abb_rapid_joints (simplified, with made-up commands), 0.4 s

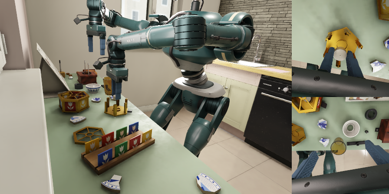R joints 126 74 -111 122 -74 97 -132, 354 -315 232, 0 0 -100, 0 -100 0, 110. L joints 91 2 -100 90 91 -80 78, 391 -74 82, 0 0 -100, -18 -98 0, 29. Torso joints 262. Base. Camera 784 520 339, -65 -68 -34, -74 67 8
T_ROB_R: MoveAbsJ [126.0,73.7,-110.5,122.1,-74.2,96.9,-132.4], v10, fine, tool0;
T_ROB_R: g_MoveTo 110.0;
T_ROB_L: MoveAbsJ [90.7,2.0,-100.3,89.9,90.9,-79.8,77.6], v10, fine, tool0;
T_ROB_L: g_MoveTo 28.5;
Set_torso [261.9];
Set_base [0.0,0.0,0.0];

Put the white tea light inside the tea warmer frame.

T_ROB_L: MoveAbsJ [86.7,0.7,-103.1,87.9,87.1,-76.9,77.5], v100, fine, tool0;
T_ROB_L: g_MoveTo 27.3;
Set_base [-0.1,0.2,0.0];
